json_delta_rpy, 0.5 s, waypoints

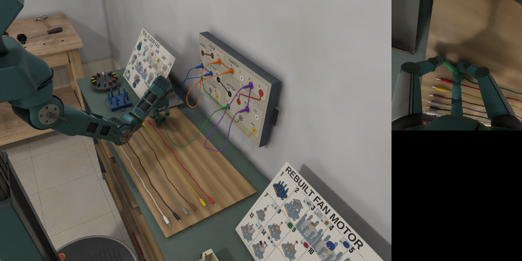R 542 268 875, 1 2 -100, -12 -99 -3, 21, tips 0 -39 153, 7 4 153, -8 5 153. Base. Camera 121 -834 1766, 38 67 -63, 88 -48 2

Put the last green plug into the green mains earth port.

{"arm": {"position": {"x": 0.1, "y": -0.7, "z": 1.1}, "rotation": {"roll": 7.6, "pitch": -0.5, "yaw": 0.0}, "thumb": {"thumb_x": 0.0, "thumb_y": -1.8, "thumb_z": -1.3}, "index": {"index_x": -1.3, "index_y": -0.6, "index_z": -0.4}, "middle": {"middle_x": 1.4, "middle_y": -0.8, "middle_z": -0.8}}, "base": {"forward": 0.1, "left": 0.0, "turn_left": 0.0}}
